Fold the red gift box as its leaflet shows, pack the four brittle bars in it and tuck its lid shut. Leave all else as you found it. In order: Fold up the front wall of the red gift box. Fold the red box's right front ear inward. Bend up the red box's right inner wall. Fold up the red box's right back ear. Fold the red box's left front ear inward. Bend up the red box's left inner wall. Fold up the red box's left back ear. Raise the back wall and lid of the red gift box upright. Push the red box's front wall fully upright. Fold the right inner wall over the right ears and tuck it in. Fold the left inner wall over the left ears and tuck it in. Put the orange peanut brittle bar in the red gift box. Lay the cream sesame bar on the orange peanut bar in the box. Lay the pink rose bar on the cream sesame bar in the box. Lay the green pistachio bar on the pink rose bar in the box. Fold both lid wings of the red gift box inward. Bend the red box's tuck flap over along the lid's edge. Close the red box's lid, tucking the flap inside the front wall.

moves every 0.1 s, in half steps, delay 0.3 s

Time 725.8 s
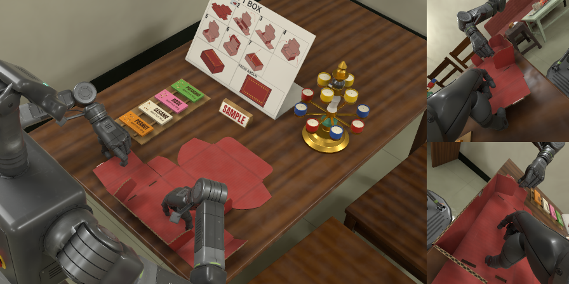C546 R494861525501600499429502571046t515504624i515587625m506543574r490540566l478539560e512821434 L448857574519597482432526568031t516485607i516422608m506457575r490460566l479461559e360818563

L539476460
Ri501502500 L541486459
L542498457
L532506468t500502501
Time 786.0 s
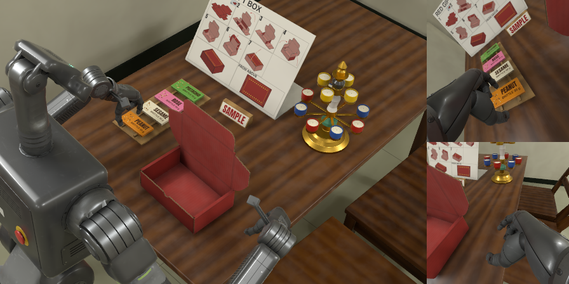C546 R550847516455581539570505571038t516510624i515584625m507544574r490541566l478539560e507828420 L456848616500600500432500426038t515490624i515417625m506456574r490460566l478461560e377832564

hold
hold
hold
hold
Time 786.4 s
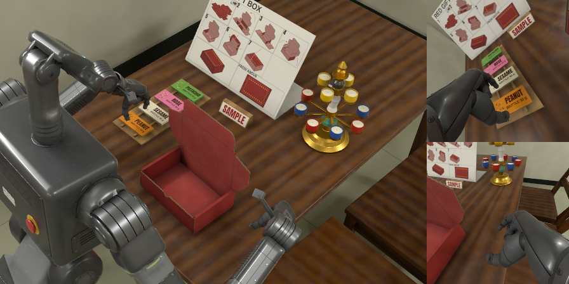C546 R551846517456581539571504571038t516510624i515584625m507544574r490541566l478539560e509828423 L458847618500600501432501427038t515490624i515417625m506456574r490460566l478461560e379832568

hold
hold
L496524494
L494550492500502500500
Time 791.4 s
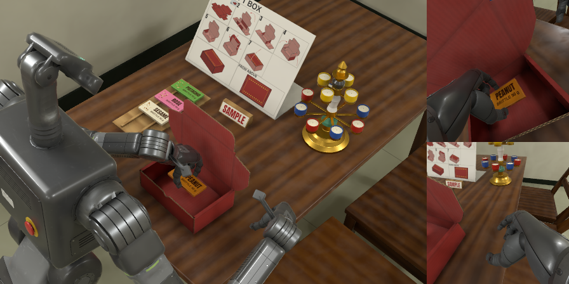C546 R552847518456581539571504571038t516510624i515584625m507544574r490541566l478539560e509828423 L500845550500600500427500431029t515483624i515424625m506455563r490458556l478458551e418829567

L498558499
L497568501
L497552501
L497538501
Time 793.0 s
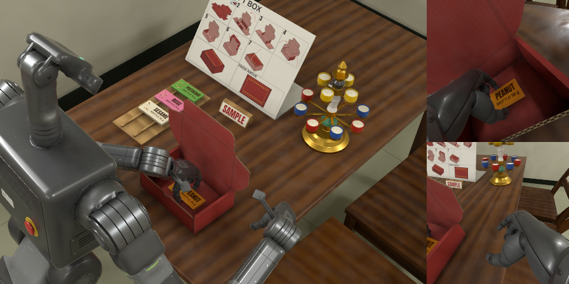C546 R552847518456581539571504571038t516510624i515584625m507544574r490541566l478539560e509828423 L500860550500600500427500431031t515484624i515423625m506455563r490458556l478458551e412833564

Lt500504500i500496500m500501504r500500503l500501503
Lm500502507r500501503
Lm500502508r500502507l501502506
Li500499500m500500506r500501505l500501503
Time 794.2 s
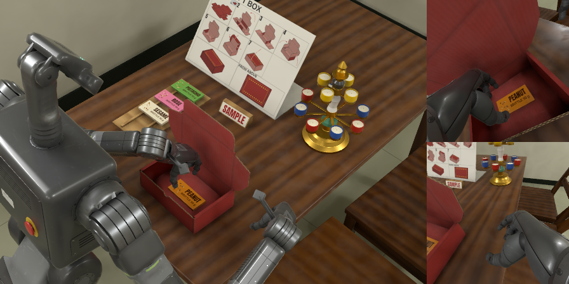C546 R552847518456580539571504571038t516510624i515584625m507544574r490541566l478539560e509828423 L498843552499600498427498431038t515490624i515417625m506456574r490460565l478460558e417829568

L403496603492500510500e396476552
L406498606493500508500e388462558
L422502613e388448558
L444502623503500497500
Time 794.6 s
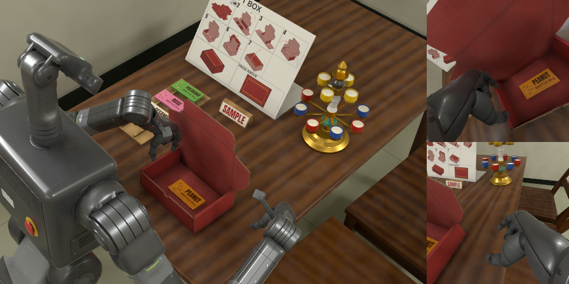C546 R552847518456581539571504571038t516510624i515584625m507544574r490541566l478539560e509828423 L481836568488599488428483432038t515490624i515417625m506456574r490460566l479460559e405826578

L470506633509500491500
L489510635513500485500
L508518635516498484500
L525532633516492484500
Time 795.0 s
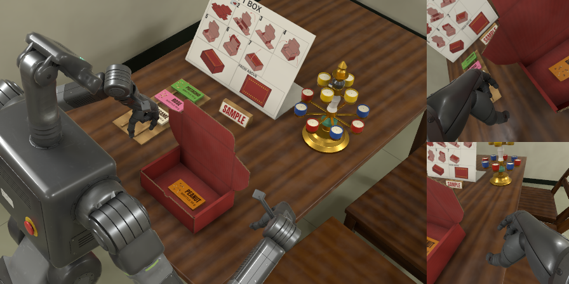C546 R552847518456581539571504571038t516510624i515584625m507544574r490541566l478539560e509828423 L465836591485598486429480433038t515490624i515417625m506456574r490460566l479461560e384817588

L540546621515490486500
L548550596511492491500
L543540561508496494500
L527522528
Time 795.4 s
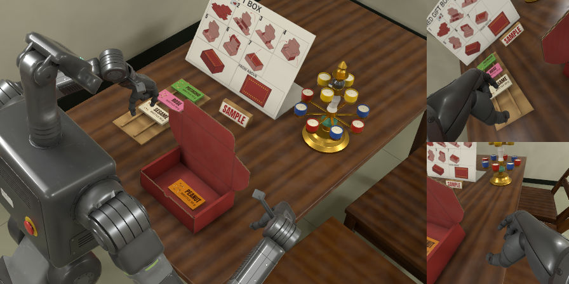C546 R552847518456581539571504571038t516510624i515584625m507544574r490541566l478539560e509828423 L466839618495600495428493431038t515490624i515417625m506456574r490460566l479461560e377813590

hold
hold
hold
hold
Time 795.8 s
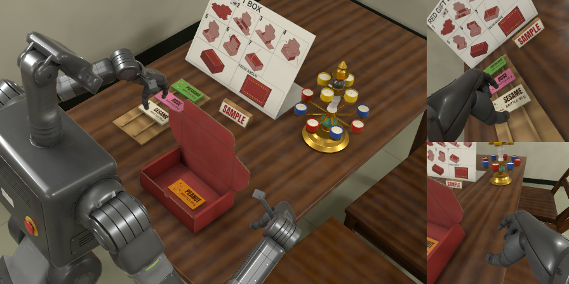C546 R552847518456581539571505571038t516510624i515584625m507544574r490541566l478539560e509828423 L473847632500600500431500428038t515490624i515417625m506456574r490460566l479461560e383815590

hold
L501498498
hold
L501498498
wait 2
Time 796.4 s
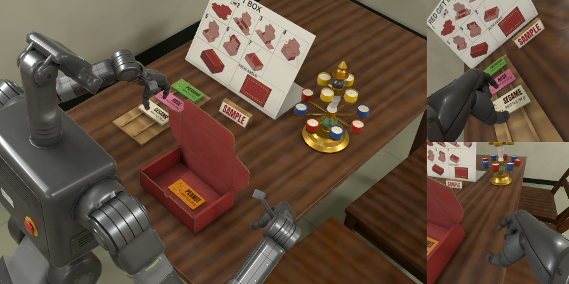C546 R552847518456581539571504571038t516510624i515584625m507544574r490541566l478539560e509828423 L474847632500600500431500428038t515490624i515417625m506456574r490460566l479461560e384815590

hold
L496520499500498500500
L494540498
L494548498
L498536499500498500500
L498530499
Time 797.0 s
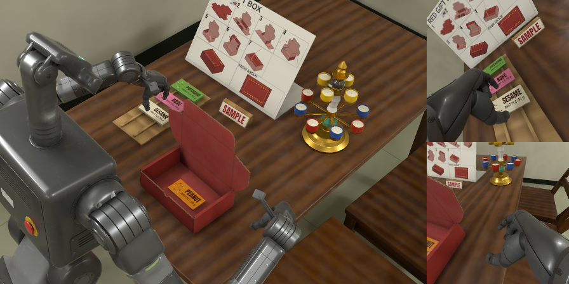C546 R552847518456581539571504571038t516510624i515584625m507544574r490541566l478539560e509828423 L473850632500600500431500427038t515490624i515417625m506456574r490460566l479461560e384816589

L498524499
L498516499
hold
hold
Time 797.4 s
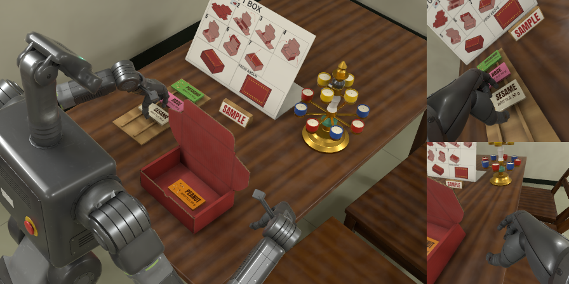C546 R552847518456581539571504571038t516510624i515584625m507544574r490541566l478539560e509828423 L473857632500600500432500427038t515490624i515417625m506456574r490460566l479461560e383818587

L500498500
hold
Lt500495500i500505500
hold
Lt500495500i500505500
Lt500496500i500505500
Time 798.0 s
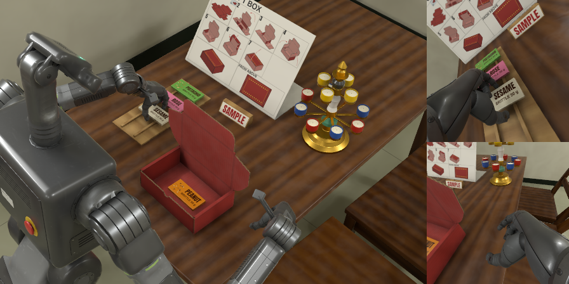C546 R552847518456581539571504571038t516510624i515584625m507544574r490541566l478539560e509828423 L473859632500600500432500427038t515490624i515417625m506456574r490460566l479461560e383819586

Lt500496500i500505500
Lt500499500i500502500
Lt501494499i501506499m500500498r500500498l500500499
Lt501489499i501510499m500500497r500500497l501500497
L497480497i501511499m500500497
L494446494t501488498i501512498m500500497r500500497l501499497
L486418479497502501500t500488498i501513498m500500497r500500497l501500497
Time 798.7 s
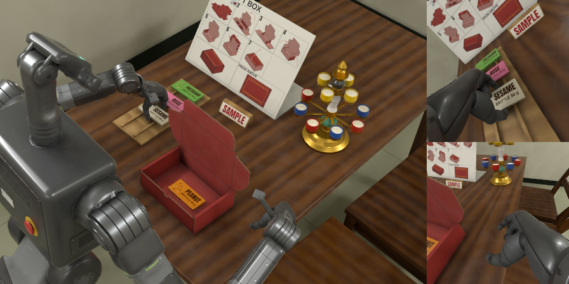C546 R552847518456581539571504571038t516510624i515584625m507544574r490541566l478539560e509828423 L473859632500600500432500427030t515485624i515423625m506456574r490460566l479461559e383819586

L474412451494506504500m500500497
L465424421491510508500i501512498m500500497r500500497l500500498
L461440396488510511500
L469456378487508515500t501488499m500500497r499500497l500500498e488492504
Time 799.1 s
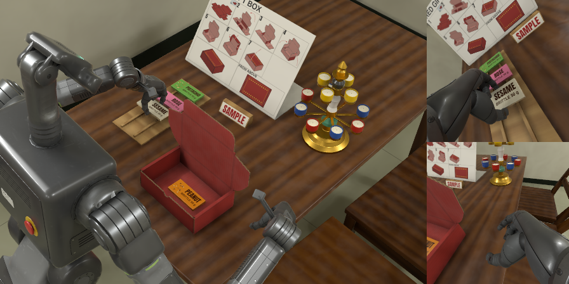C546 R552847518456581539571504571038t516510624i515584625m507544574r490541566l478539560e509828423 L471848629499600499432499427029t515484624i515424625m506456569r491460561l480461555e380816589

L481472367486504516500
L499484365484502516500m500500497r500499498l500499498
L518492365485500514500
L542494373
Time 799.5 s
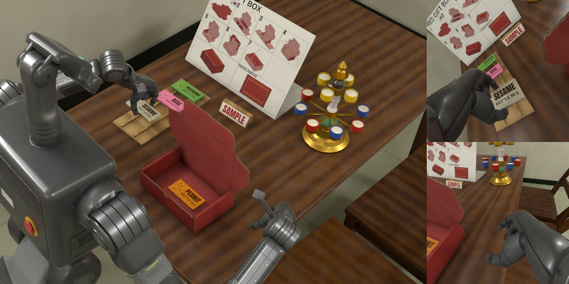C546 R552847518456581539571504571038t516510624i515584625m507544574r490541566l478539560e509828423 L465838612493600494428491431029t515484624i515424625m506456566r491460559l479460553e377814590

L566496378499502502500t501487498m500499499r499498499l500499499
L583498389504502495500
L593500396507500492500
L593508404508500490500
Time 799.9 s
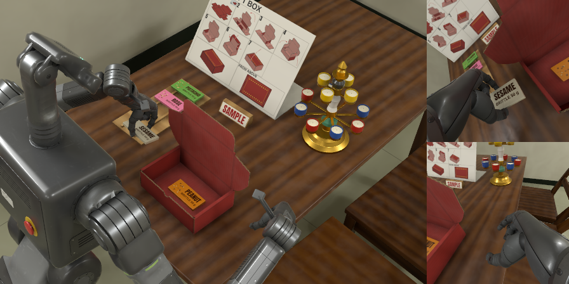C546 R552847518456581539571504571038t516510624i515584625m507544574r490541566l478539560e509828423 L467836586485598486429479433029t515484624i515424625m506456564r491459557l479460551e387819587

L586518413510500489500
L576534422513500487500
L571548431514500484500e540516456
L554544446512500483500
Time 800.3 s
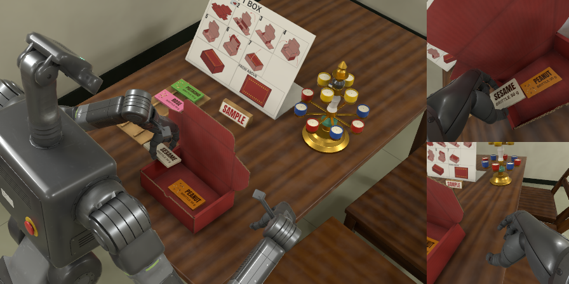C546 R552847518456581539571504571038t516510624i515584625m507544574r490541566l478539560e509828423 L485836565489599490428485432029t515484624i515424625m506455563r490458556l478459551e409825579

L528526472
hold
hold
hold
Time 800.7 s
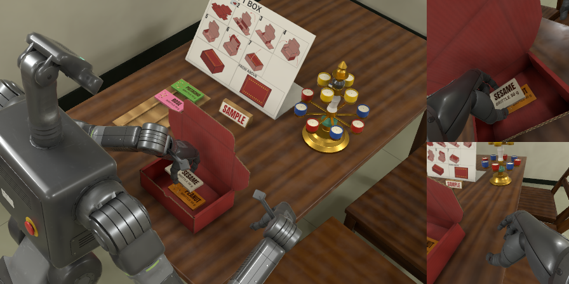C546 R552847518456581539571504571038t516510624i515584625m507544574r490541566l478539560e509828423 L499844551498600499427498432029t515484624i515424625m506455563r490458556l478459551e418828570

hold
hold
L497498503
L496498505
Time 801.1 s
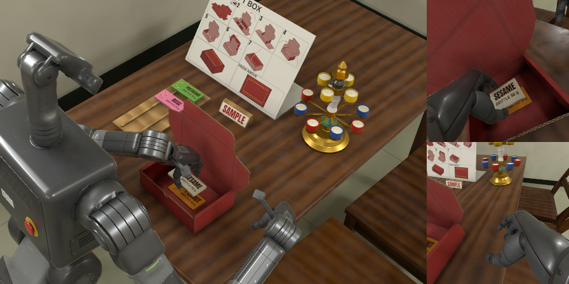C546 R552847518456581539571504571038t516510624i515584625m507544574r490541566l478539560e509828423 L501846550500600500427500431029t515484624i515424625m506455563r490458556l478459551e419828569

hold
hold
hold
L497526501502500501500
L497552501
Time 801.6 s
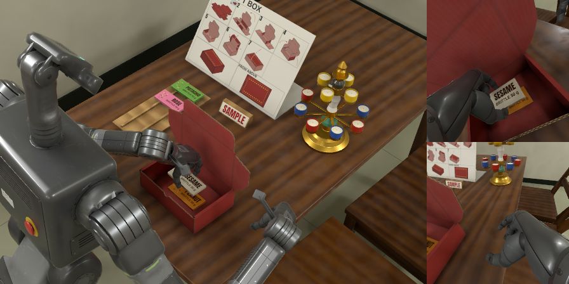C546 R552847518456581539571504571038t516510624i515584625m507544574r490541566l478539560e509828423 L500846551500600500427500431029t515484624i515424625m506455563r490458556l478459551e418828569

L497560501
L498546499
L500534500
L498526499
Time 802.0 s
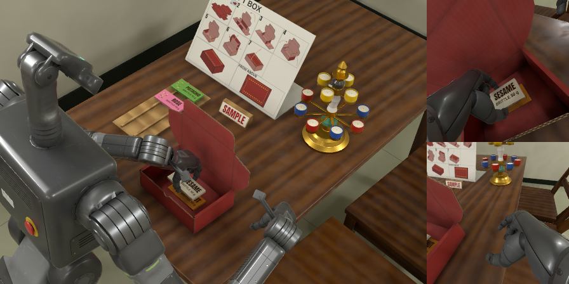C546 R552847518456581539571504571038t516510624i515584625m507544574r490541566l478539560e509828423 L500852551499600500427500431029t515484624i515424625m506455563r490458556l478459551e416829568

L497514501
hold
hold
L499498502
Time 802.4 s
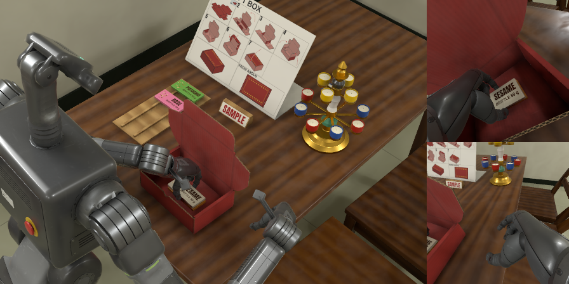C546 R552847518456581539571504571038t516510624i515584625m507544574r490541566l478539560e509828423 L500859550500600500427500431029t515484624i515424625m506455563r490458556l478459551e413831567

hold
Lt500494499i501506499
Lt501500500i500501500
Lt500501500i500499500
Lt500501500i500498500
Lt500502500i500498500
Lt500503500i500497500
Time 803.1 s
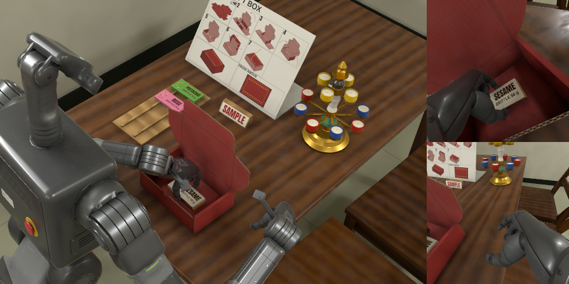C546 R552847518456581539571504571038t516510624i515584625m507544574r490541566l478539560e509828423 L500859551500600500427500431031t515485624i515424625m506455563r490458556l478459551e413831567

Lt500505500i500495500m500501504r500500503l500500502
Lt500503500m500502507r500501504l500501503
Lm500502508r500503504l501502506
Lm500500506r500501505l500501504
L497472501m500499504e509492509
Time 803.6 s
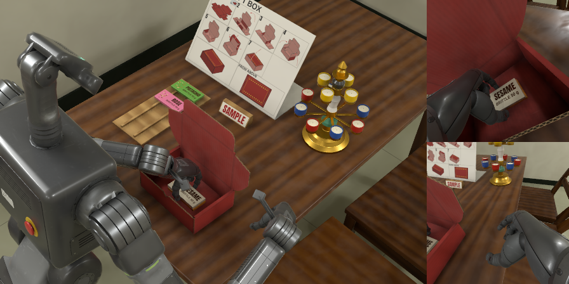C546 R552847518456581539571504571038t516510624i515584625m507544574r490541566l478539560e509828423 L500859551500600500427500431037t515489624i515418625m506456565r490458558l478459552e413831567

L497422503m500499503r500500504l500500502e526484517
L484388516497500503500r500500502e531476527
L463392534491500509500r500500502l501500502
L437422561487500515500
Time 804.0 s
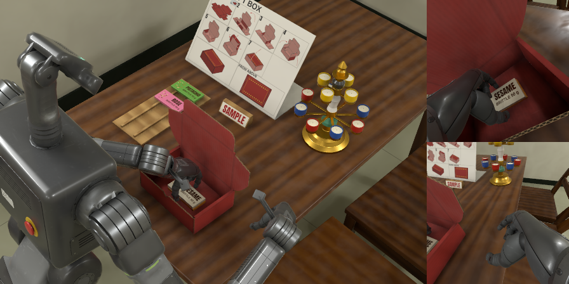C546 R552847518456581539571504571038t516510624i515584625m507544574r490541566l478539560e509828423 L500858551500600500427500431039t515490624i515417625m506457572r490459563l478460556e413831567

L415454584484500518500r500500501
L400478598484500516500l500501501
L397492601487500513500
L400498604492500510500e387472549
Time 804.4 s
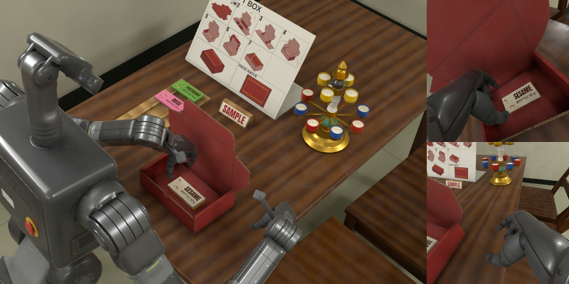C546 R552847518456580539571504571038t516510624i515584625m507544574r490541566l478539560e509828423 L492837558494600494428491432039t515490624i515417625m506456574r490459565l479460559e413825576

L408498611493500508500e387462547
L427500619497500503500
L451504629506500496500
L475506633512500489500
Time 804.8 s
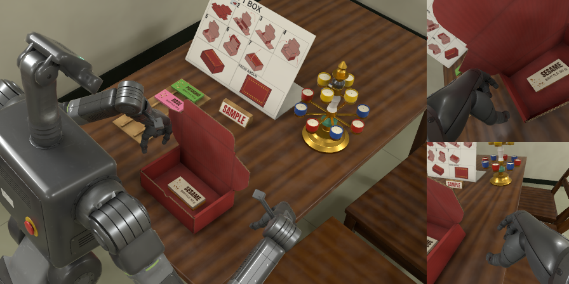C546 R552847518456581539571504571038t516510624i515584625m507544574r490541566l478539560e509828423 L474836576486598487429481433039t515490624i515417625m506456574r490460566l478461560e397823583

L494508637513500487500
L520514637513498487500
L543520637513496487500
L567526630512494489500
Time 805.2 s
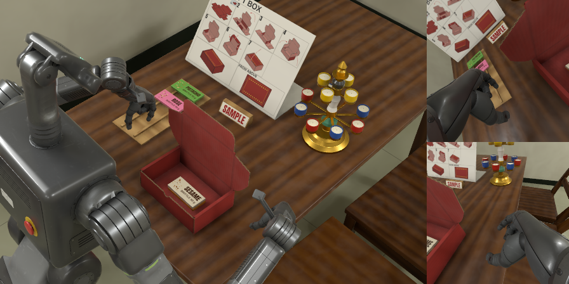C546 R552847518456581539571504571038t516510624i515584625m507544574r490541566l478539560e509828423 L463837604489599490428485432039t515490624i515417625m506456574r490460566l478461560e377813590

L581528624512492489500
L584532608509494491500
L575536586506496494500
L553530556505498497500
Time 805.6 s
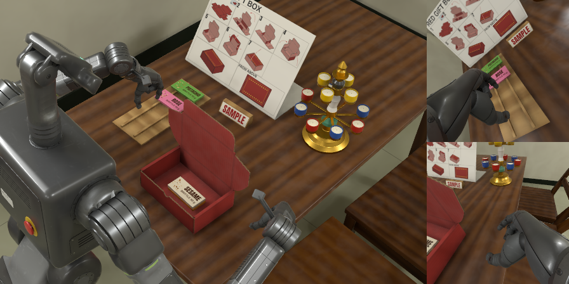C546 R552847518456581539571504571038t516510624i515584625m507544574r490541566l478539560e509828423 L470840627496600495429494430039t515490624i515417625m506456574r490460566l478461560e382813592

L528516524
L509502503
hold
hold
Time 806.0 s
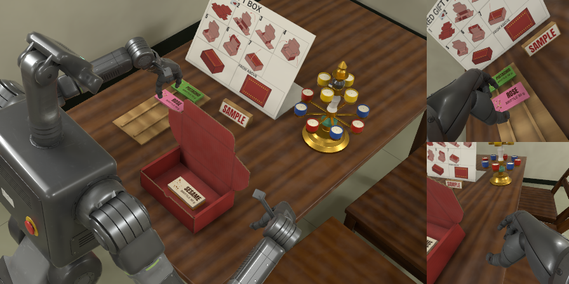C546 R552847518456581539571505571038t516510624i515584625m507544574r490541566l478539560e509828423 L485847647500600499431499428039t515490624i515417625m506456574r490460566l478461560e399812594

hold
hold
L501498496
L501498496
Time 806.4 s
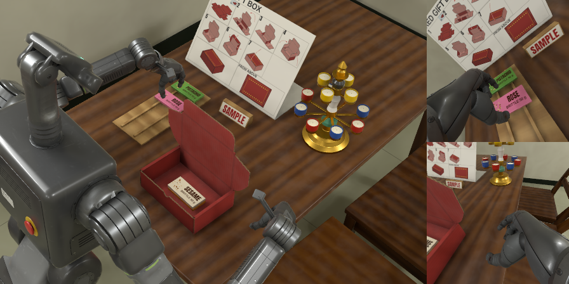C546 R552847518456581539571504571038t516510624i515584625m507544574r490541566l478539560e509828423 L485847647500600500431500428039t515490624i515417625m506456574r490460566l478461560e399812593

L501498496
hold
hold
hold
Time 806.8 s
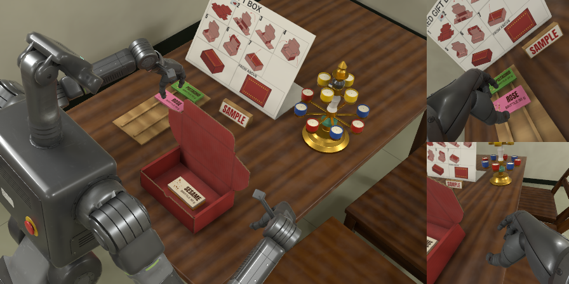C546 R552847518456581539571505571038t516510624i515584625m507544574r490541566l478539560e509828423 L486848646500600500431500428039t515490624i515417625m506456574r490460566l478461560e400812593

L496518499500498500500
L492538497
L493546496500498500500
L496536499
L499530497500498500500
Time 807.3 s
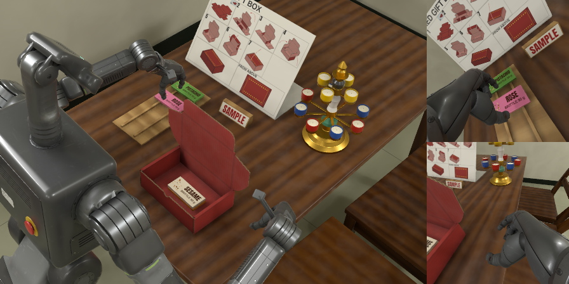C546 R552847518456581539571504571038t516510624i515584625m507544574r490541566l478539560e509828423 L485851646500600500431500427039t515490624i515417625m506456574r490460566l478461560e399813592

L499524497
L499514497
L498506499
hold
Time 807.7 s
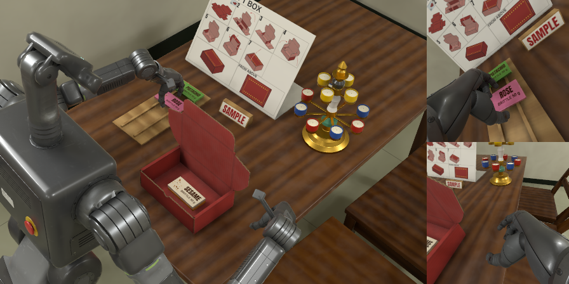C546 R552847518456581539571504571038t516510624i515584625m507544574r490541566l478539560e509828423 L485858646500600500432500427039t515490624i515417625m506456574r490460566l478461560e399815591

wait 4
L497496501
hold
hold
hold
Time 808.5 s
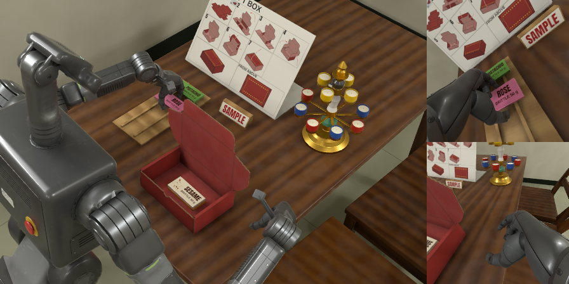C546 R552847518456581539571505571038t516510624i515584625m507544574r490541566l478539560e509828423 L485859646500600500432500427039t515490624i515417625m506456574r490460566l478461560e399816590

Lt500498500i500503500
Lt500495500i500505500
hold
Lt500496500i500505500
Lt500496500i500505500
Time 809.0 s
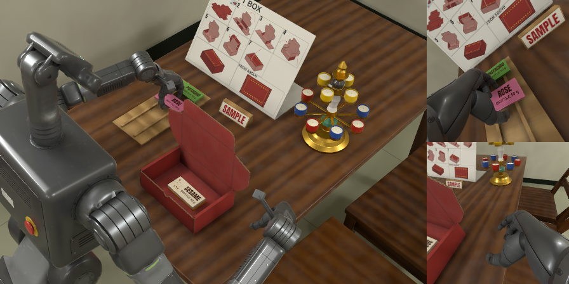C546 R552847518456581539571505571038t516510624i515584625m507544574r490541566l478539560e509828423 L485859646500600500432500427036t515489624i515419625m506456574r490460566l478461560e399816590

Li500505500
Lt500498500i500503500
Lt500494499i501507499m500500498r500500498l501499498
Lt501489498i502511498m500500497r500500497
Li501511498m500500497l501499497
L498492499t501487498i501512498m500500497r500500497
L496462494m500500497r500500497l500500498
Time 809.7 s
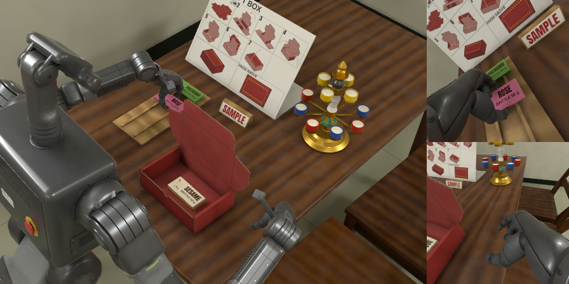C546 R552847518456581539571504571038t516510624i515584625m507544574r490541566l478539560e509828423 L485859646500600500432500427030t515485624i515424625m506456573r490460565l479461558e399816590

L487428487m500500497l500500498
L470418463497502501500m500500497r500500497l500500498
L450430435494504504500
L432448408494508506500t501488499m500500497r500499497l500499498e420494501
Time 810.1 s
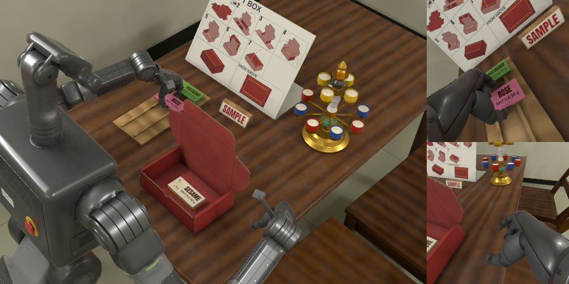C546 R552847518456581539571505571038t516510624i515584625m507544574r490541566l478539560e509828423 L484857646500600500432500426029t515485624i515425625m506456570r490460562l479460556e399815591

L423456394493508508500
L426466385491508509500m500500497r500499498l500499498
L440470377489506509500
L461478369488504511500
